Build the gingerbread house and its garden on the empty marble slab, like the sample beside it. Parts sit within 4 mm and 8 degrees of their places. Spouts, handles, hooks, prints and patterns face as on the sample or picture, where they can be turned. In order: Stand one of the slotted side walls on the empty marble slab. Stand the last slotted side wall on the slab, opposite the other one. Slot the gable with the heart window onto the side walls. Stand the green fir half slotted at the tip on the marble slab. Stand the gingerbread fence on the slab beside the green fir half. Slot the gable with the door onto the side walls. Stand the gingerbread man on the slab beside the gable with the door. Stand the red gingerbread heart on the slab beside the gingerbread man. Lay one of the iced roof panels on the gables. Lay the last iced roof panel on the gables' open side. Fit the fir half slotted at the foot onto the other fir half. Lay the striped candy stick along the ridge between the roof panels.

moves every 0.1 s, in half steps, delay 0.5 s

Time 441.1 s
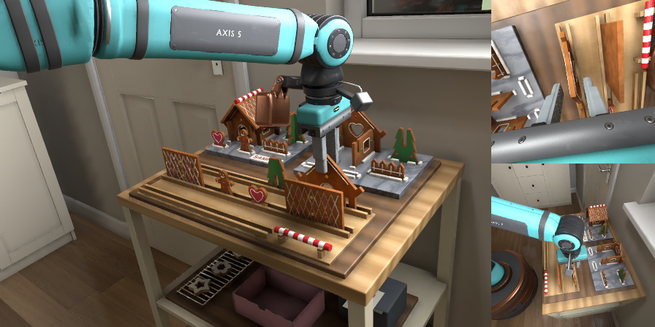C525 R526597437500600500437500423032

hold
hold
hold
R498486499501500498497
R499472502
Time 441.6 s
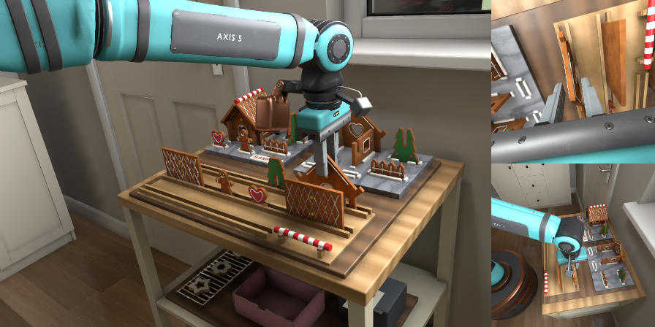C525 R526598437499600500437500423015

R502454514
R508442529
R515430552
R522422570
R527426586
R530440596
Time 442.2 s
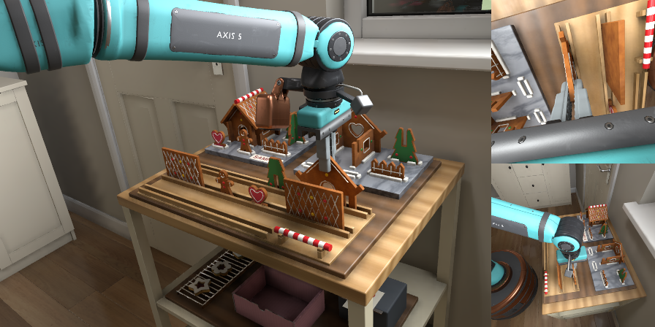C525 R526596437500600501437501423006

R532464603
R534488607500498500500
R532502603
R528508595
R519506570
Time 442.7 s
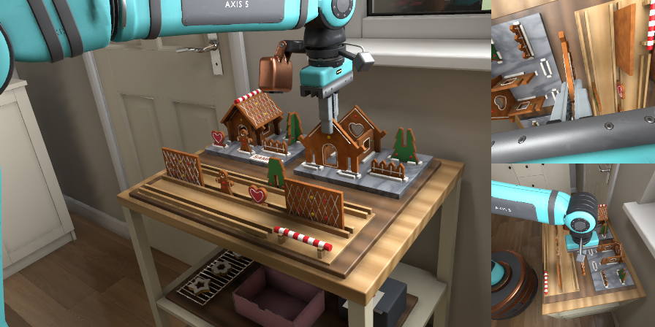C525 R530580450500600501436501423006

R513504545
R507500520
R502498507
hold
hold
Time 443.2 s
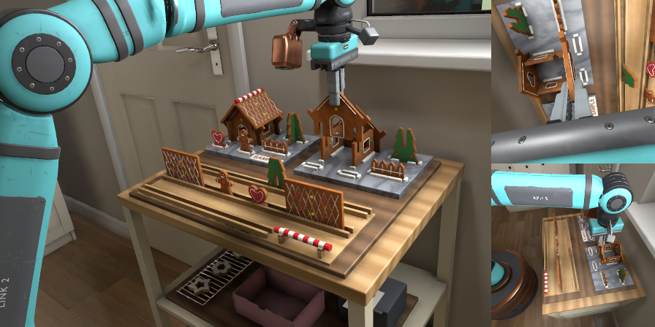C525 R538577475499600500437500422006

hold
hold
hold
R500496497
R501496496
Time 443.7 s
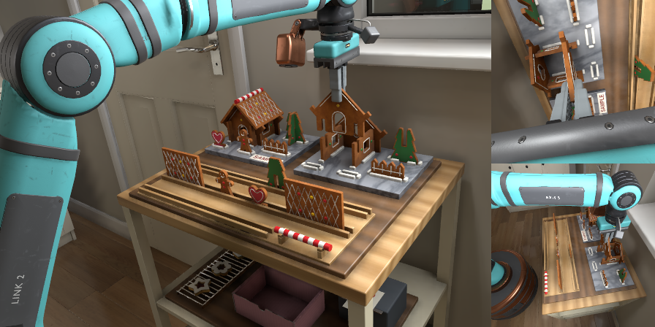C525 R540578480500600501437500422006

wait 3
R498506499
R498514499
R498520499
R498520499
R497526498
R497534498
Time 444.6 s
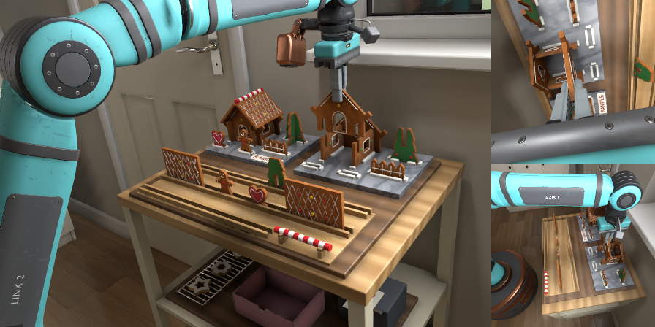C525 R540578480500600501437500422006

R498540499
R498544499
R498544499
R498538499
R500528497
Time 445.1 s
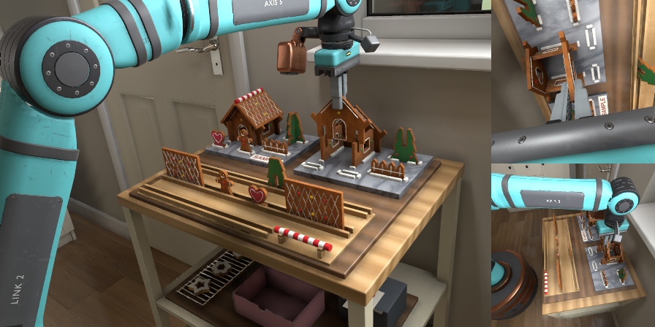C525 R540583480500600501437500422006

R500518497
hold
R498502499
hold
hold
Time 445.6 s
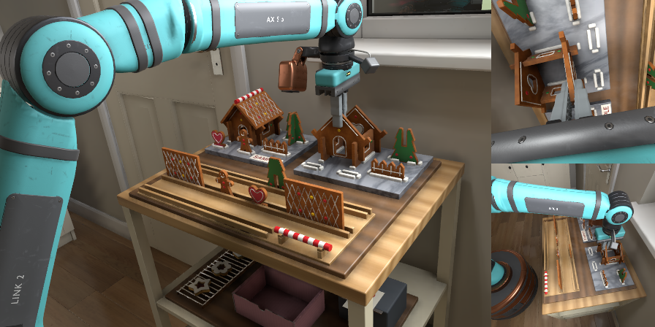C525 R540594480500600501437500422006

R498500499498500499526
hold
R498498499
hold
R498488499
R498478499
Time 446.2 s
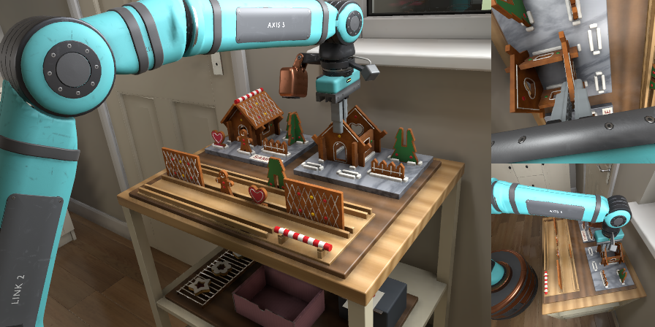C525 R540596480500600501437500422006

R498456499
R500432497
R491418496
R474416488
R443430479
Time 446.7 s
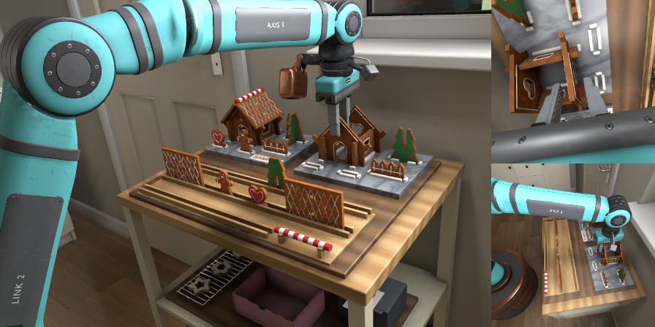C525 R540595480500600500437500422032

R413450469
R389470460
R380486456
R378498455
R380508456
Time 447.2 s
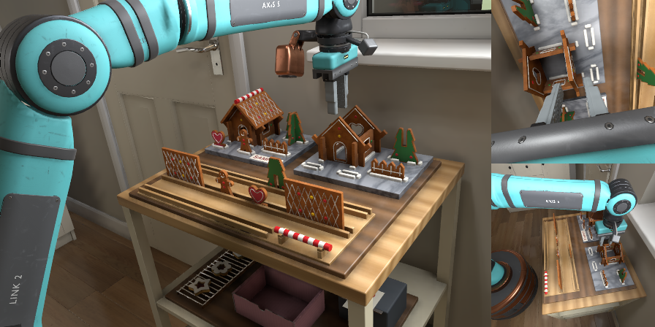C525 R538582479500600500437500422032

R382520457
R386534458502502501500
R392548460
R398562462
R407570467
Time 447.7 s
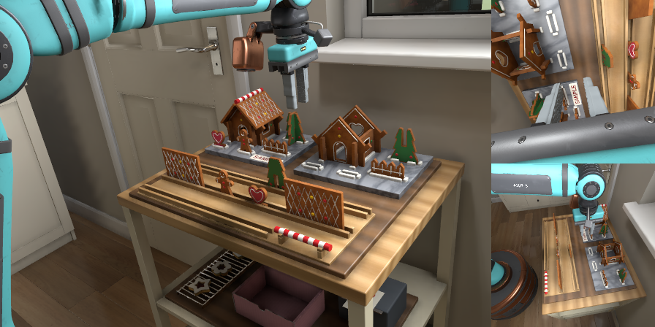C525 R514575471501600500437500422032

R418572470499500502500
R435560476
R455542483
R474522491
hold
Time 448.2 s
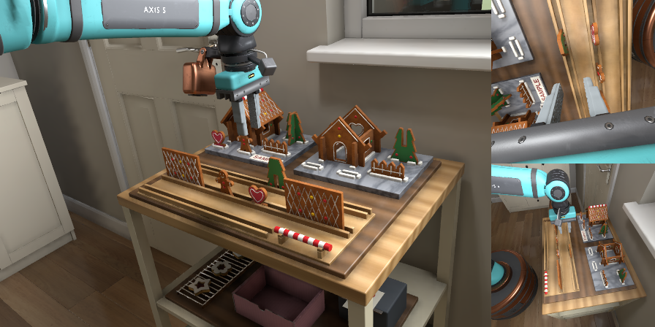C525 R486586461500600501436501423032

R495500496
hold
hold
hold
R500508500
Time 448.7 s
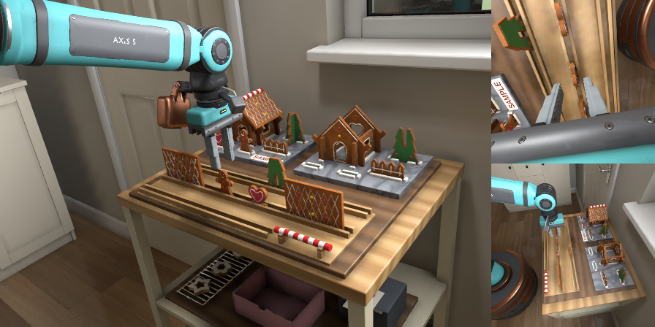C525 R474597457500600500436500423032

R500520500
R498536499
R498542499
R500538497
R500526497
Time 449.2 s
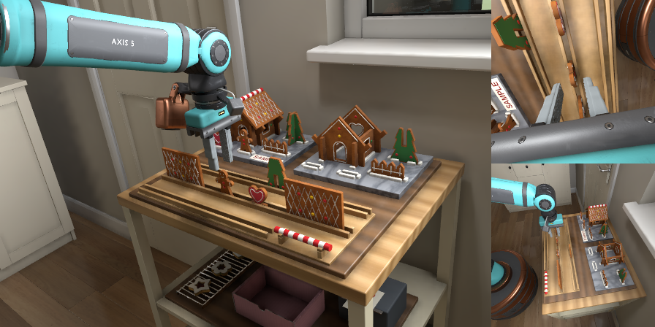C525 R474598457500600500436500423032

hold
R498502499
hold
R498498499500500500474
hold
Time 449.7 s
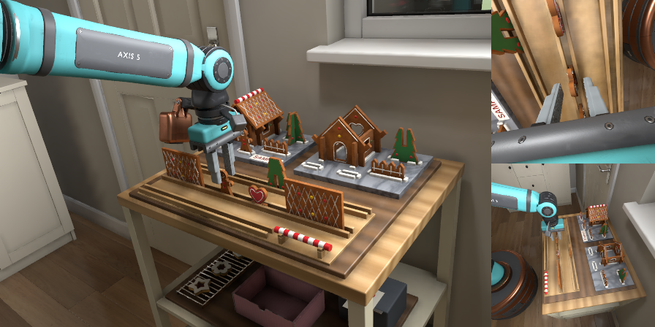C525 R474607457500600500436500423032

hold
hold
R500492497
R500482497
R506466499
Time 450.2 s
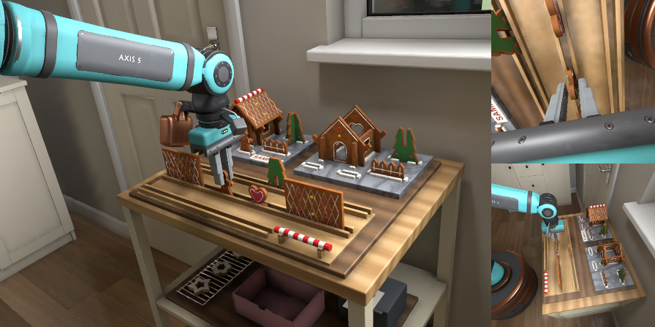C525 R474607457500600500436500423008

R519452502
R539438502
R559428502
R576420503
R585418504
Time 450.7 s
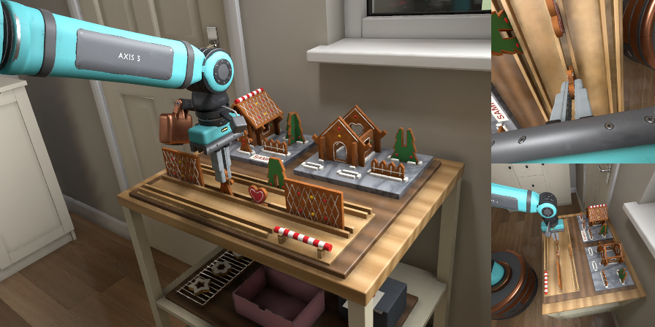C525 R474605457500600500436500423007

R592422505
R598432507
R608454507
R612480508
R614510506
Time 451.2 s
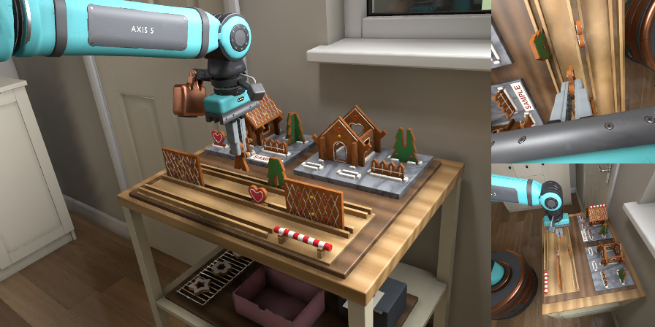C525 R486590458499600500437500423007

R610534508
R602556508
R595570507501500498500
R585574504
R575568504
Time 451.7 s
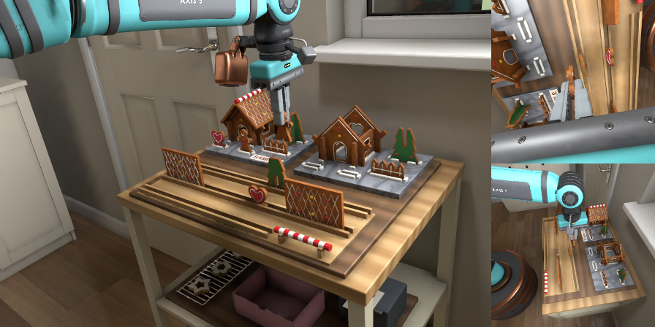C525 R510579460499600500437500423007

R558554504
R540538503
R523520500
hold
hold
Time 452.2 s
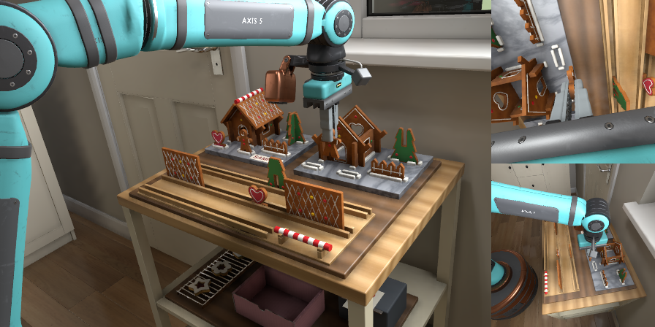C525 R535595461499600500436500423007

hold
hold
hold
hold
R497498500
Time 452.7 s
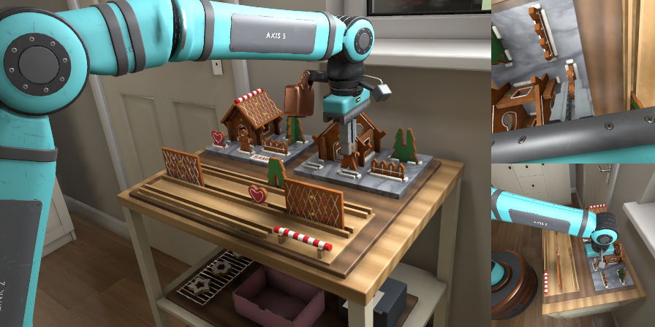C525 R541601462500600500436500423007

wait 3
R500504500
R500510500
R500514500
R498514499
R498512499
R498510499
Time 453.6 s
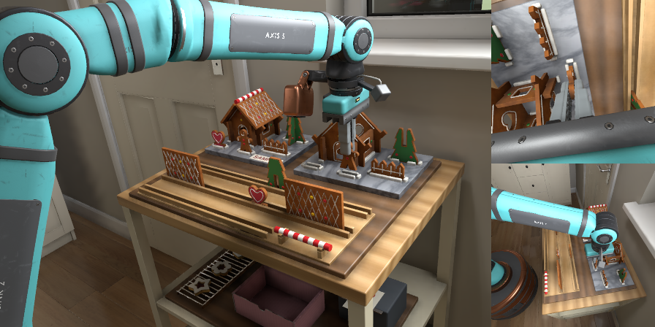C525 R540601462500600500436500423007

R498506499
hold
hold
R498498499500500500525
hold
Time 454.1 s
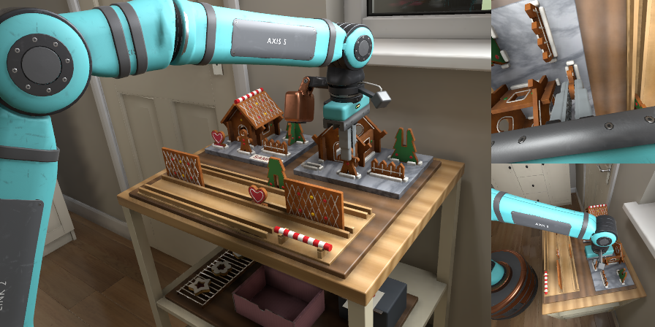C525 R541605462500600500436500423007

hold
hold
R498494499
R498484499
R498468499
R497442498
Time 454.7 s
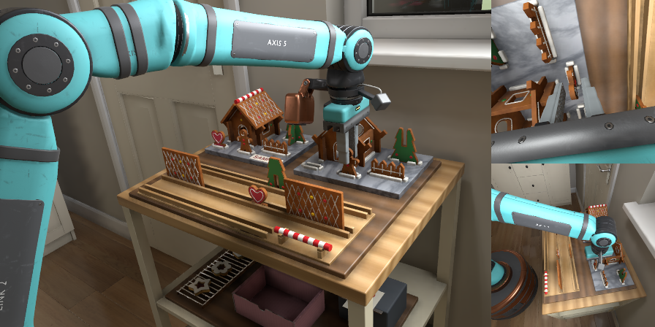C525 R541605462500600500437500423032

R491422496
R468420486
R438432475
R408454462
R390474453
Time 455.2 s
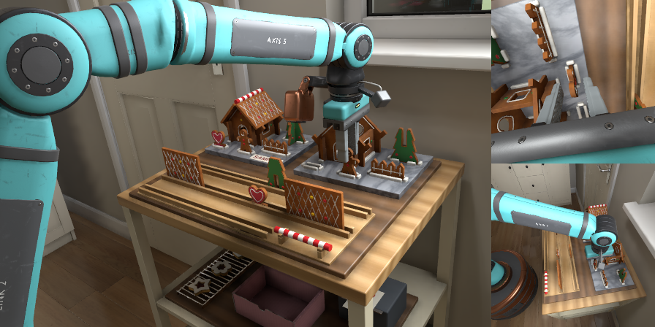C525 R541603462500600500436500423032

R382492450
R379504450
R381522452
R388540455
R402556460
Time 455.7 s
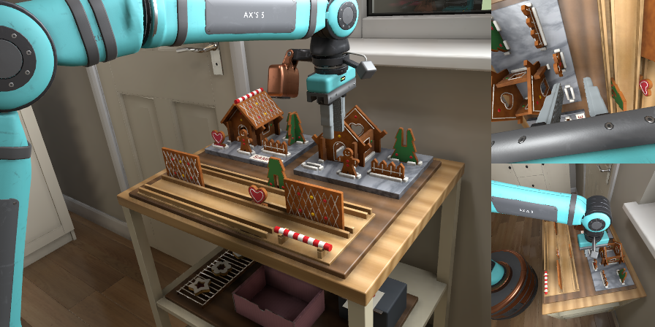C525 R531588459500600500436500423032

R422562468
R445552476
R467536484
R483518492
hold
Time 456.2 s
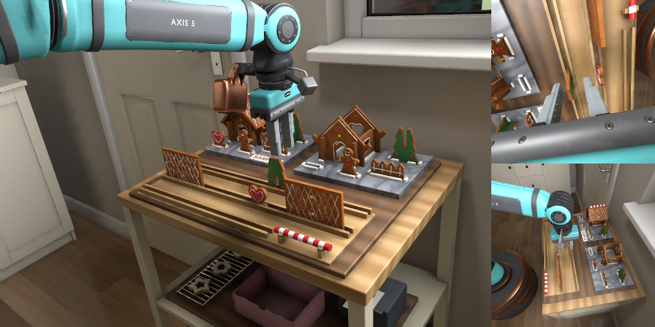C525 R504591448500600500437501423032

hold
hold
R498506499
R498516499
R498530499
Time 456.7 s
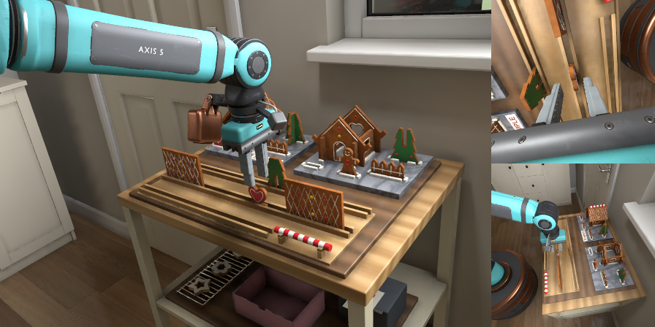C525 R492602443500600500436500423032

R500538500
R500534500
R498524499
hold
R498502499
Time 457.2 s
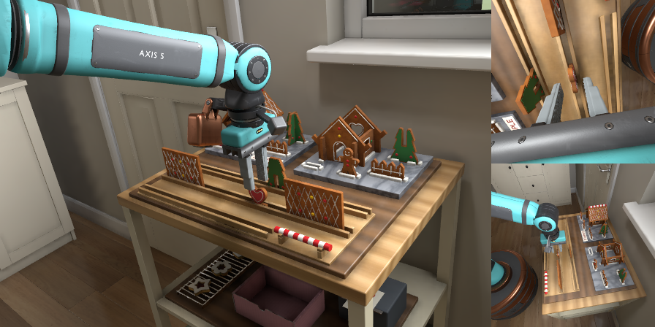C525 R491604443500600500436500423032

hold
R498498499500500500475
hold
hold
hold
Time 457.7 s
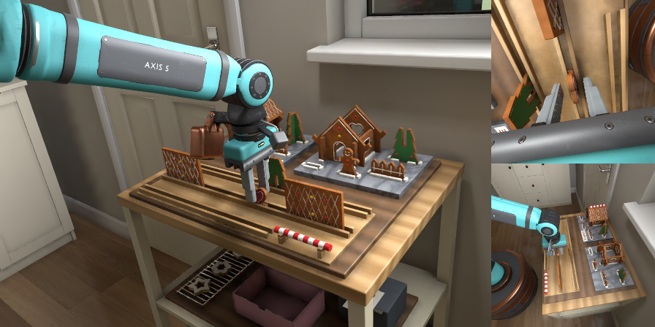C525 R491611443500600500436500423032

R498492499
R498482499500500500497
R503466502
R510450510
R521432521
R532418534
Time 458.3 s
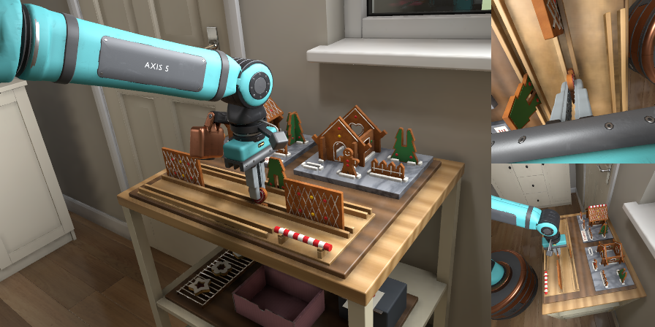C525 R491611443500600500436500423007

R542408544
R547408551
R552420557
R557440561
R559476565
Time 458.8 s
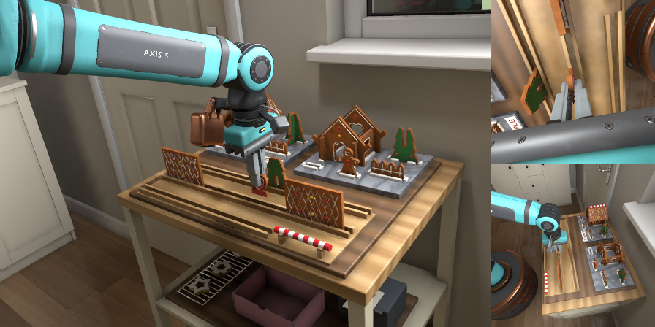C525 R493602445500600500437500423006

R560514566
R559550565
R555572560
R548578552501500498500
R540576543
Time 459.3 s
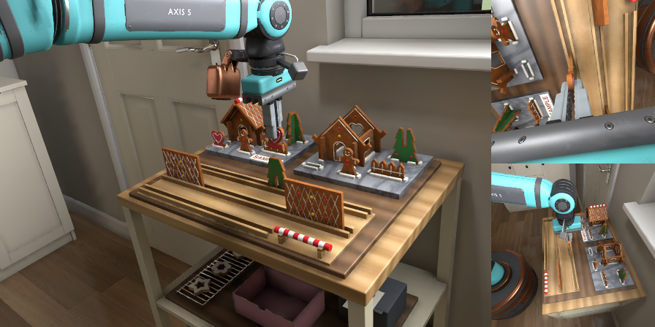C525 R504583457499600500436500423006

R530560533
R520542523
R510522513
hold
hold
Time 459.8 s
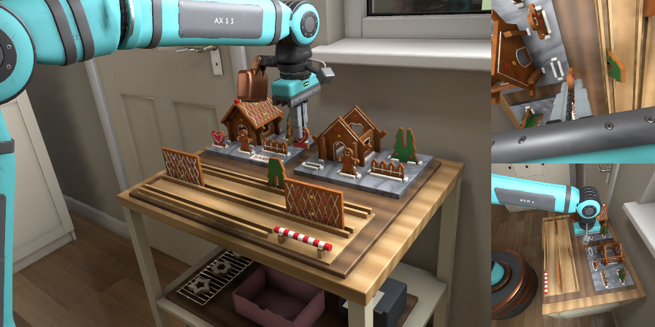C525 R519596473499600500436500423006

hold
hold
hold
R500504497
R500510497
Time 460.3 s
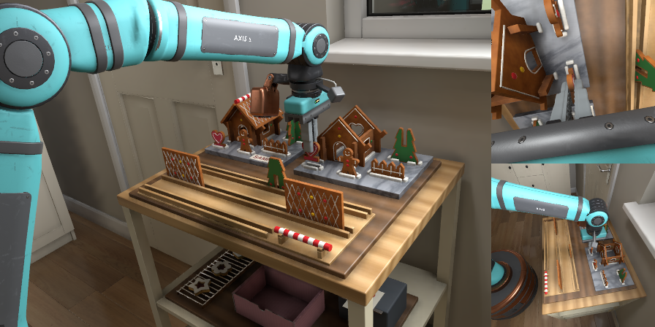C525 R523604477500600500436500423006

R500514497
R498514499
R498512499
R498510499
R498506499
hold
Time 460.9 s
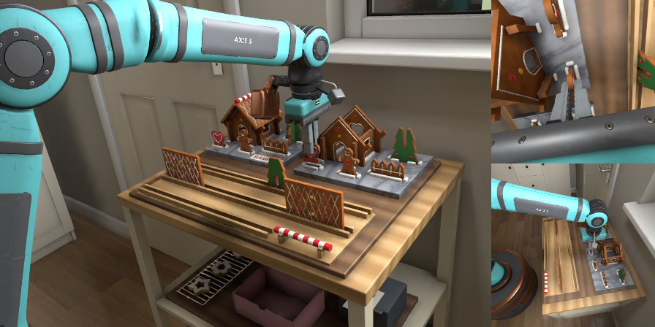C525 R523606477500600500436500423006

hold
hold
R500496497500500500525
hold
hold
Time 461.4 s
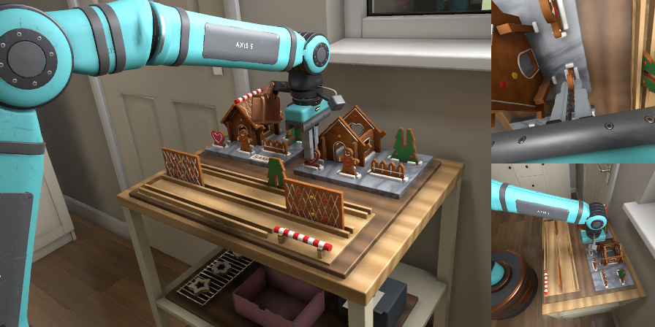C525 R523609477500600500436500423006

hold
R498492499
R498482499
R496468499
R490454497503500502500
R472450494506500505500
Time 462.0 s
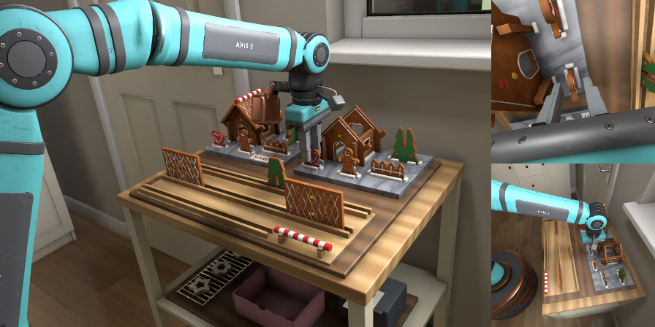C525 R523608477500600500436500423031

R449456491510500510500
R421462488513500515500
R401462485516500522500
R388464482519500525500
R381470482522500527500
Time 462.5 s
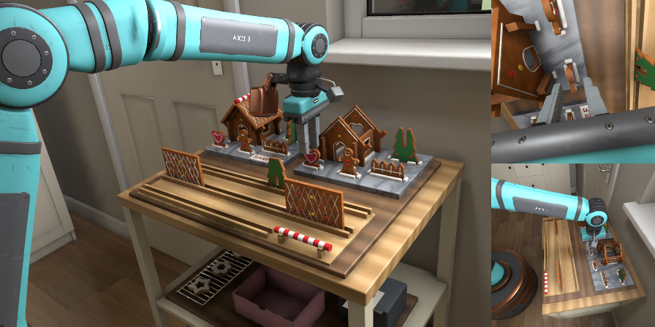C525 R521601477498600502436501423031

R375480482522500527500
R373486481522500530500
R373492481521500529500
R378494482522500527500
R389496483519500525500
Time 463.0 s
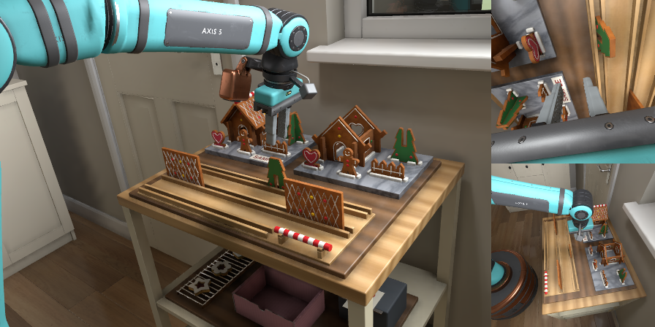C525 R501594474485598513436501423031

R408496485516500522500
R431496488512498517500
R453496492509498512500
R472496494505500506500
hold
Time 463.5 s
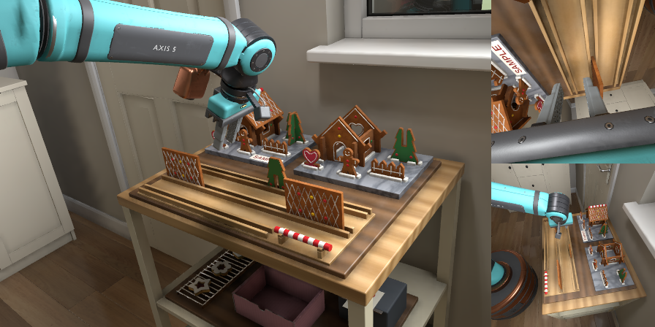C525 R473592471465589530436501423031

R495498496502500501500
R498498499
hold
hold
R498506499
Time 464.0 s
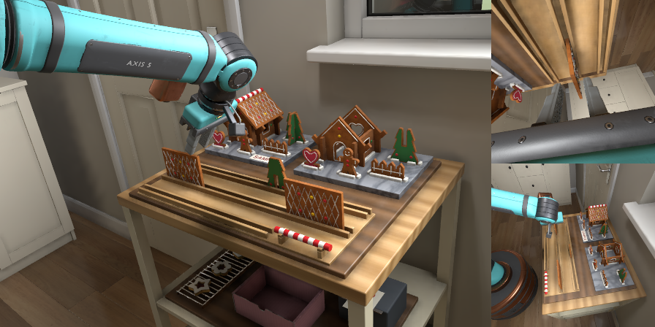C525 R460591469456582536436500423031

R498518499
R498538499
R498552499
R498556499
R498550499
R500538497
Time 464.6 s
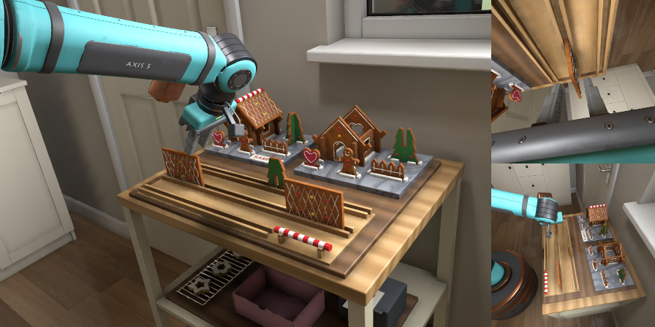C525 R460592469456582537437500423031

R500524497
hold
hold
hold
R500498500500500500475
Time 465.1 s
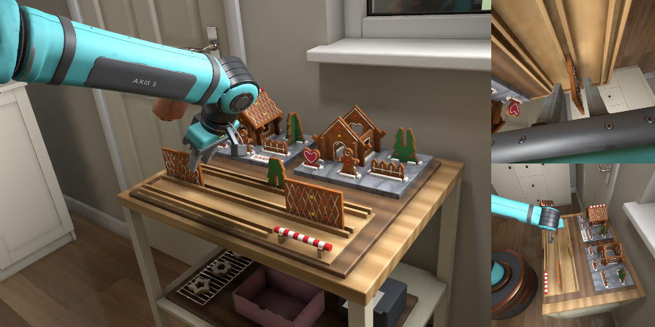C525 R459603469456582537437500423031

hold
hold
hold
R500492497
R500480497
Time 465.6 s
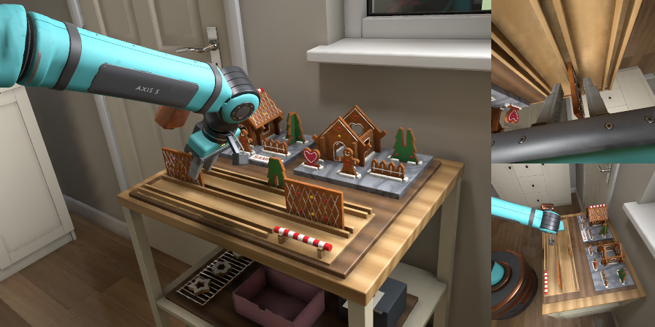C525 R460606469456582537437500423028

R501466498500502500500
R507454500497508500500
R519442502495514504500
R532432504492520507500
R541424506490528510500
R550414508487532510500
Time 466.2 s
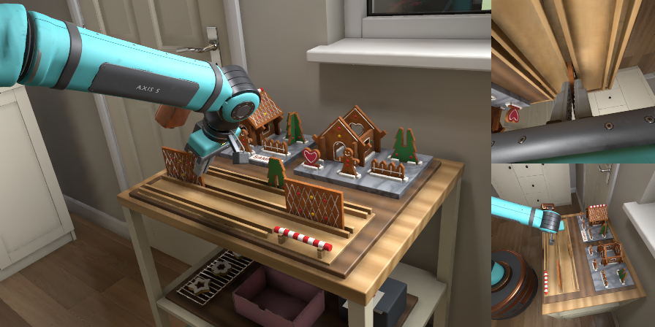C525 R460605469456582537437500423006

R551416509487536513500
R555428510487538513500
R555450510489538514500
R555468510491538516500
R555484510492538517500
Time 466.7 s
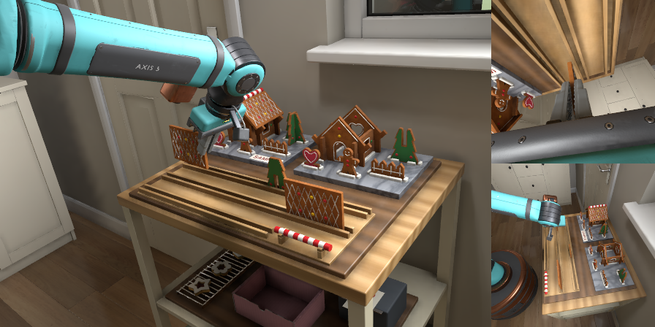C525 R465592470457582538427494431006

R555492510492538517500
R555496510494538518500
R554498511494538518500
R554496511497538518500
R554496511498538519500
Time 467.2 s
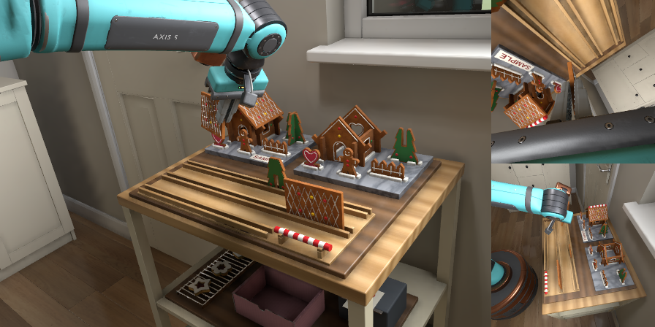C525 R478578472460581542412479457006

R556496513499538517500
R557496511501538518500
R556496513502538517500
R557496511504538518500
R557496511504538518500
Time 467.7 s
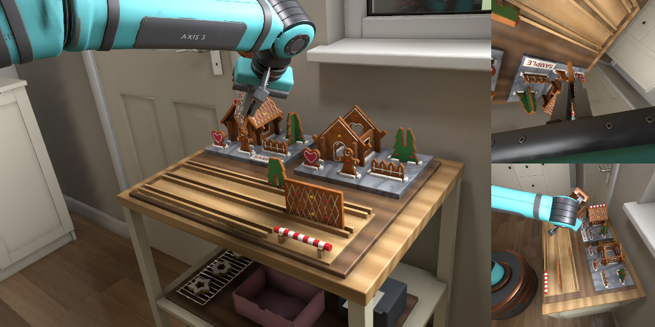C525 R491577475462578550408464487006

R556500513507538518500
R557510514508538516500
R557522514509538517500
R559532512511538516500
R556538513512536514500
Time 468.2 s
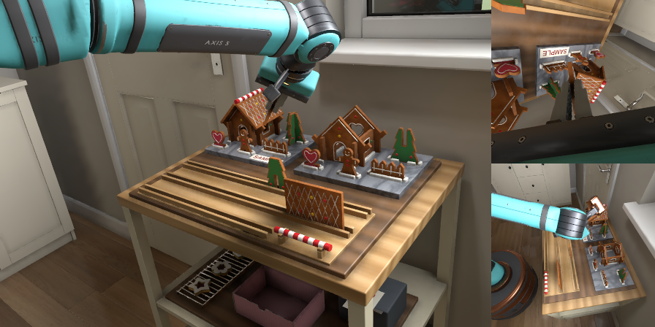C525 R505577478468573561415450515006

R553540510510534513500
R544538508508528509500
R534528506508522506500
R520518503505514504500
R512508501503510502500
